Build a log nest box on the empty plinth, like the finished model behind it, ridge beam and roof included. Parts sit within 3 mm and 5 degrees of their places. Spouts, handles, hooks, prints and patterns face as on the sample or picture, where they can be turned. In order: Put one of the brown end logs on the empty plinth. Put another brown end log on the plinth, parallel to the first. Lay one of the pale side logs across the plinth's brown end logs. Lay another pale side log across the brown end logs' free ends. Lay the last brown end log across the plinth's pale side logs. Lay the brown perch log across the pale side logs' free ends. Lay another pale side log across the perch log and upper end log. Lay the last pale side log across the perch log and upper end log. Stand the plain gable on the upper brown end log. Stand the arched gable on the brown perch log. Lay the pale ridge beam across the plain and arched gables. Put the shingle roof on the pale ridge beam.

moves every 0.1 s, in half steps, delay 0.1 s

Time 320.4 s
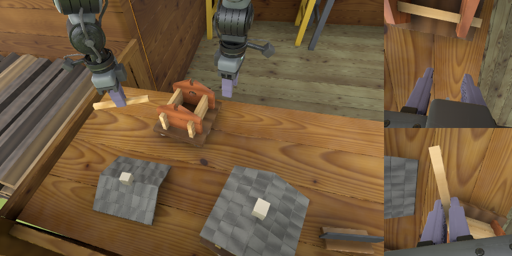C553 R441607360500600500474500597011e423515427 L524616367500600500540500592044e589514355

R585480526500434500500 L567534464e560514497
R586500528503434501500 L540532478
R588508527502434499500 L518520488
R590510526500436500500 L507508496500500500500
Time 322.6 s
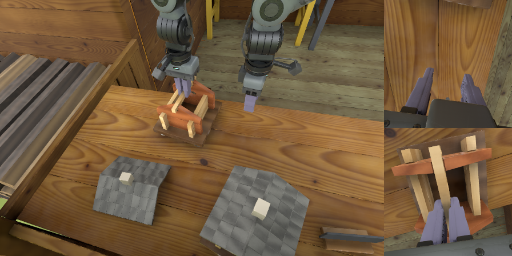C553 R484619373500600500408500540011e435517417 L535623361500600500540499592044e599517355

R500502500
hold
hold
R500502500500500500539
hold
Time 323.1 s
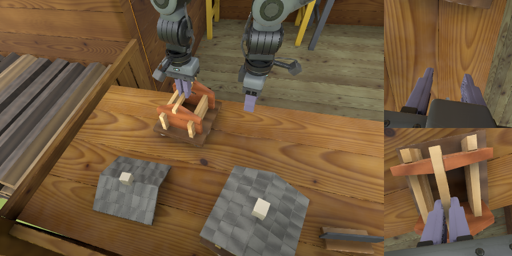C553 R484620373500600500408500540011e435517417 L535622361500600500540500592044e599517355

hold
hold
hold
hold
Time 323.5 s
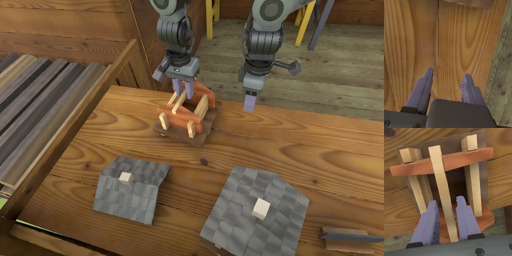C553 R484620373500600500408500540042e435517417 L535622361500600500540500592044e599517355

hold
hold
R500488500
R500470500
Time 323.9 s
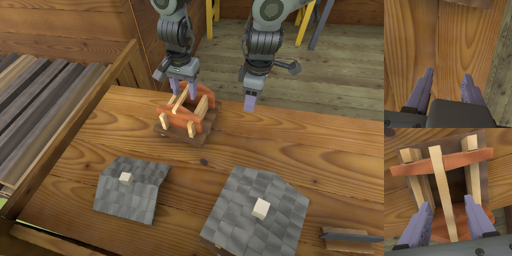C553 R484619373500600500408500540050e435517417 L535622361500600500540500592044e599517355

R492458490
R482458476
R465468448493500504500
R443486417481496508500
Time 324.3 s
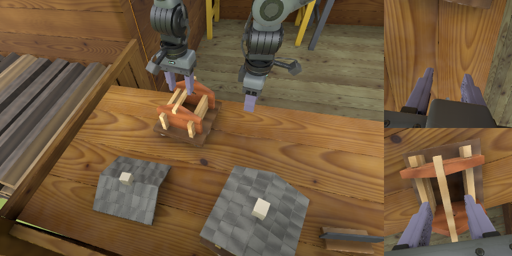C553 R480611367499600498408500540050e435512418 L535622361500600500540500592044e599517355

R429500395472492511500
R423506387462492514500e496502502
R423506385457492517500e493506504
R423504385454490516500e487516505
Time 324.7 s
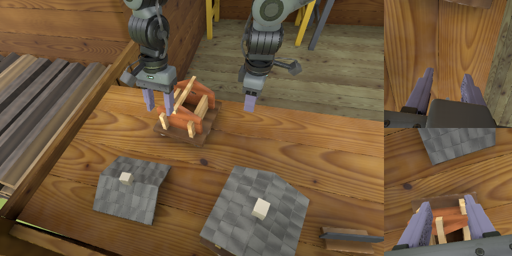C553 R463611343490595472406500534050e434513418 L535622361500600500540500592044e599517355

R425510384451490515500e484530504
R427520387451490515500e486542503
R434538397457490512500e488566500
R442556411464492508500e492588498
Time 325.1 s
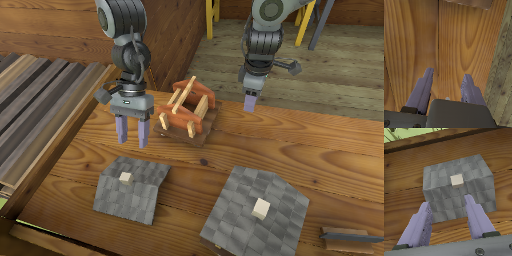C553 R448615318484579441404500526050e432523418 L535622361500600500540500592044e599517355

R453560435474496507500e505574493
R472546461486498503500e511556494
R488526479e509536495
R496512493e501516502
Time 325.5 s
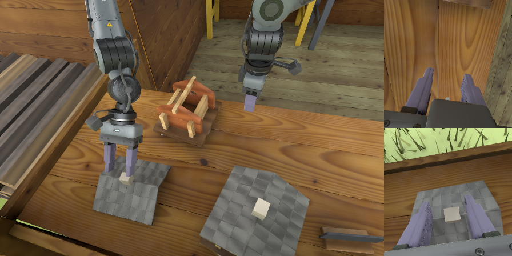C553 R440625308483571432403500524050e434535417 L535622361500600500540500592044e599517355

hold
hold
R500502500
R500508500
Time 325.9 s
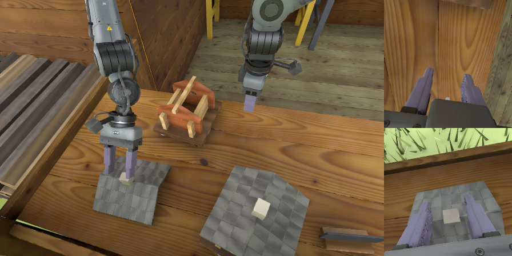C553 R440626308483571431403501524050e433536417 L535622361500600500540500592044e599517355

R501520502
R501532502501500502500
R501540502
R501540502
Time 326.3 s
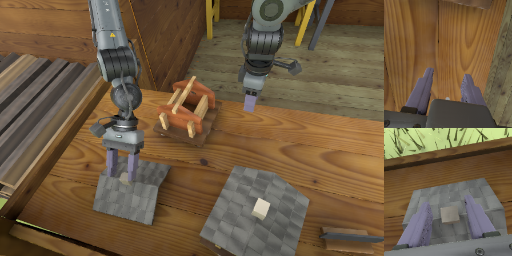C553 R440632308483571432403500524050e435541416 L535622361500600500540500592044e599517355

R501532502
R498522501
hold
R500502500
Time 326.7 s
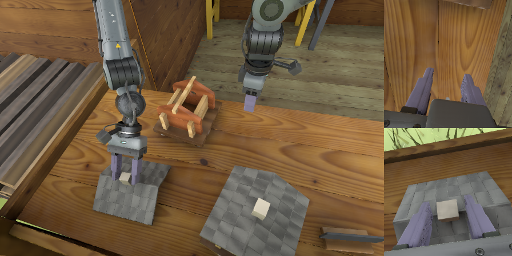C553 R440637308483571432403500524050e437544416 L535622361500600500540500592044e599517355

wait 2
R500500500500500500460
R500500500500500500460
R500500500500500500460
hold
R500500500500500500460
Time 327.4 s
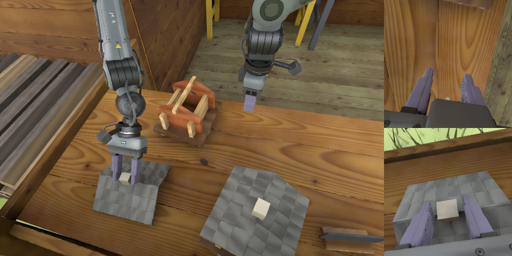C553 R440637308483571432403500524032e437544416 L535622361500600500540500592044e599517355

R500500500500500500468
hold
hold
R500488500
R500468500
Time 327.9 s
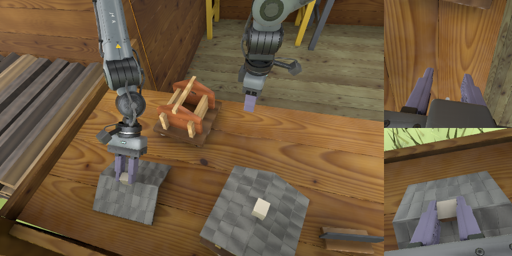C553 R440637308483571432403500524027e437544416 L535622361500600500540500592044e599517355

R499434498
R499400498
R499380498500494500500
R501374497500484500500
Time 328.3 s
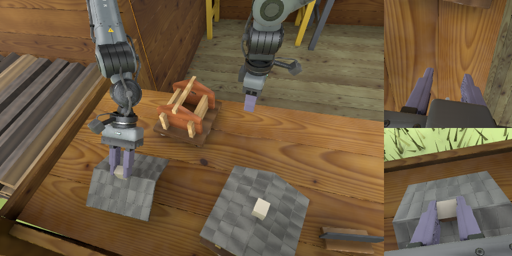C553 R441620308483571431403500524027e431531419 L535622361500600500540500592044e599517355

R509376504500470500500
R520378516500454500500
R536404542500444500500
R559444575499438498500
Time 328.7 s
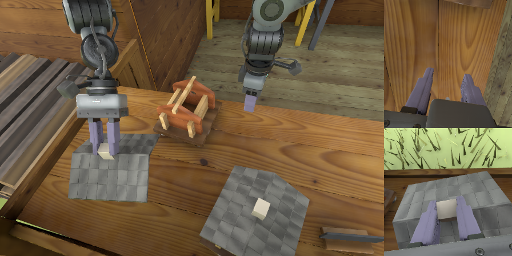C553 R444594311502571429400499497027e421515429 L535622361500600500540500592044e599517355

R574482598501436497500
R577504608502434499500e457486562
R578514610500434500500e470488549
R579518612499436498500e475498541
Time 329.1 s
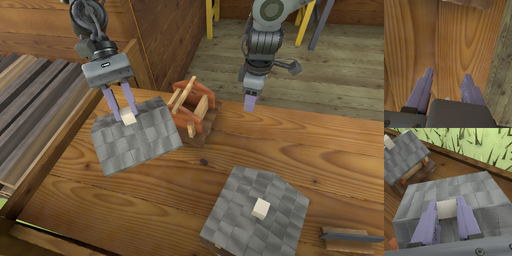C553 R459590332535571439413500450027e411511442 L535622361500600500540499592044e599517355

R578518614501436497500e474512539
R577518615502436499500e480514529
R572520611500444500500e488506520
R566526603500458500500e489510517
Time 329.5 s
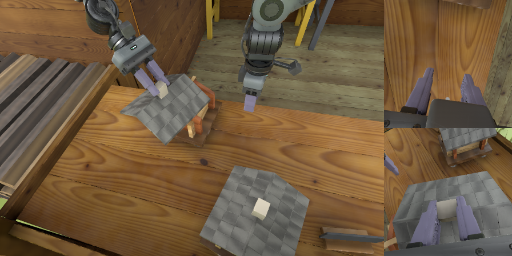C553 R476594357559571461445500416027e407513449 L535622361500600500540500592044e599517355

R551532581502472499500e487524514
R528532544e493528504
R510524518500496500500
R503510505
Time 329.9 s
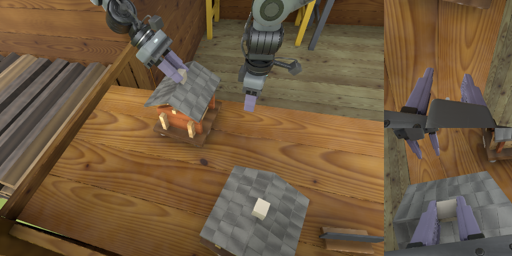C553 R485601372565571472460500408027e405518451 L535622361500600500540500592044e599517355

hold
hold
hold
R500514500
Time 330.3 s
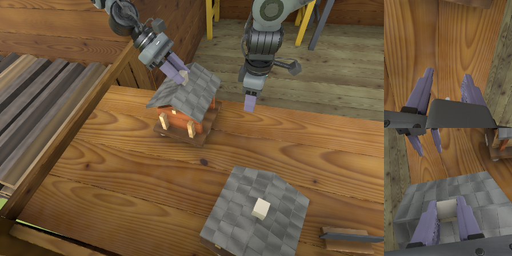C553 R485602372565571472460500408027e405518451 L535622361500600500540500592044e599517355

R500530500499502498500
R500532500
R500528500
R499522498
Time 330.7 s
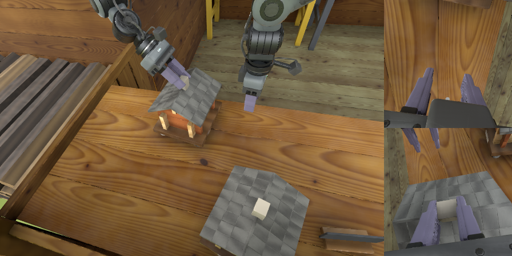C553 R486608372565570471460500408027e405522449 L535622361500600500540500592044e599517355

R497516499
R498506501
hold
R500500500
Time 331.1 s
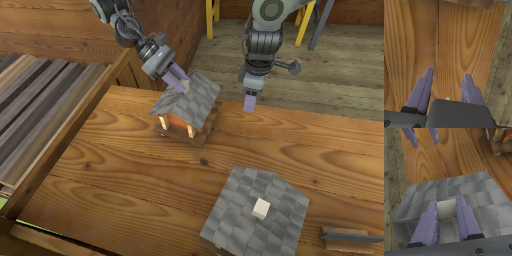C553 R485610372565571471460500409027e406523449 L535622361500600500540500592044e599517355

hold
R500500500500500500540 L500500500500500500540
R500500500500500500540 L500500500500500500540
R500500500500500500540 L500500500500500500540
R500500500500500500540 L500500500500500500540
R500500500500500500540 L500500500500500500540
R500500500500500500540 L500500500500500500531
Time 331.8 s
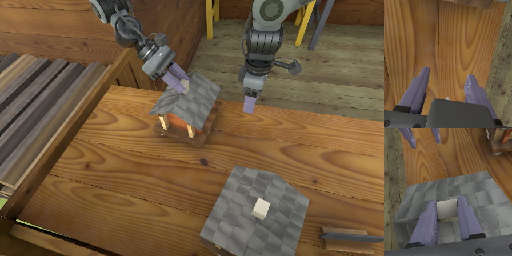C553 R485610372565571471460500408044e406523449 L535622361500600500540500592070e599517355

R500500500500500500540
R500500500500500500528
hold
hold
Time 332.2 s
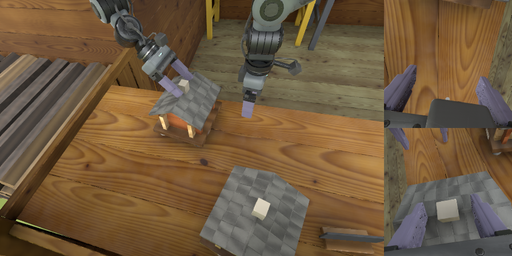C553 R485610372565571471460500408077e406523449 L535622361500600500540500592094e599517355

hold
hold
R500496500
R499482503
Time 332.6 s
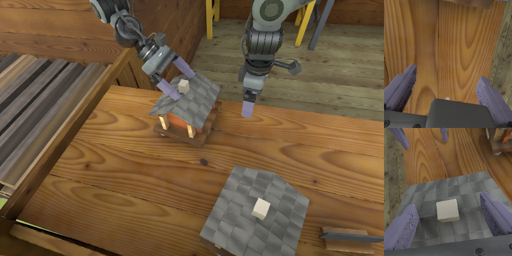C553 R485610372565571471460500408094e406523449 L535622361500600500540500592094e599517355

R497464504
R495448507
R493438515
R483436539
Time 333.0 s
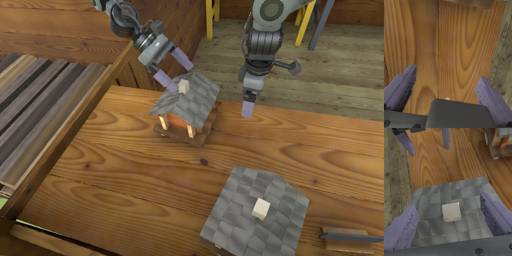C553 R484599374565571471460500409094e404518454 L535622361500600500540500592094e599517355

R471442564e474472582
R460460581
R458482587e473518608
R470500566e484528579
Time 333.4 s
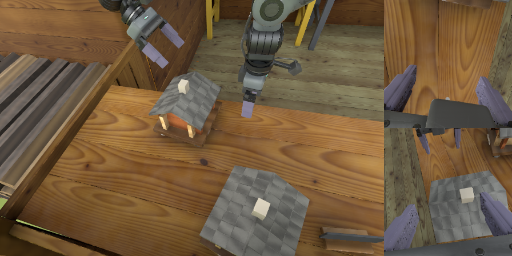C553 R476590390564571471459499409094e398516475 L535622361500600500540500592094e599517355

R484510541
R492508518
hold
R500502500
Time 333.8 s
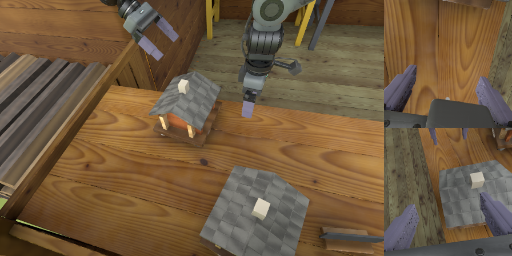C553 R474591396565571471460500409094e397519482 L535622361500600500540500592094e599517355

hold
hold
hold
hold
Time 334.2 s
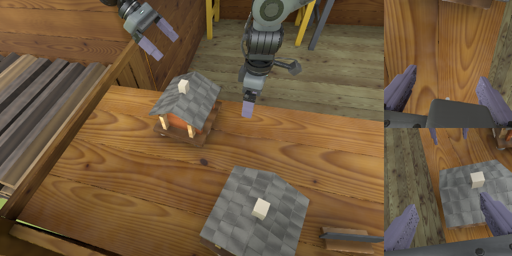C553 R474592396565571471460500408094e397519481 L535622361500600500540500592094e599517355

hold
hold
hold
hold
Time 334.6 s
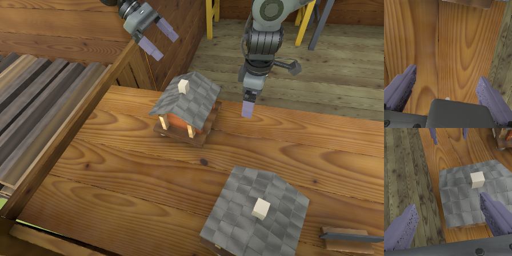C553 R474592396565571471460500408094e397519481 L535622361500600500540500592094e599517355

done
